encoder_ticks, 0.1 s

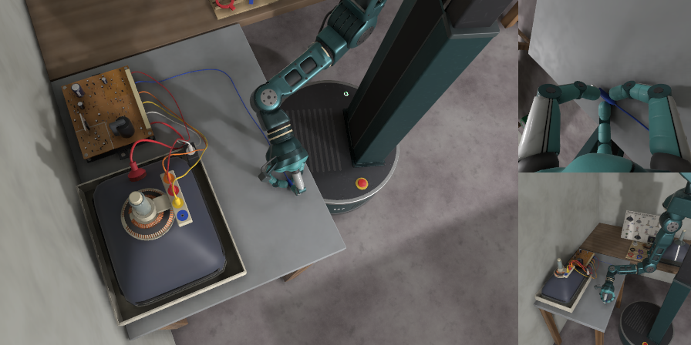R joints -35 3 80 69 -74 89, 267 337 5, -17 44 -88, 32 -82 -47, 17, tips 0 -16 137, 15 8 136, -14 8 136. Torso joints 696. Base. Camera 434 658 1066, -8 -32 -94, -99 9 5
1646,2077,2963,2837,1202,3056,17,0,-16,137,15,8,136,-14,8,136,696,0,0,2048

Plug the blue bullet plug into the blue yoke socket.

1646,2077,2960,2838,1203,3054,9,0,-11,137,11,6,136,-10,6,136,696,0,0,2048
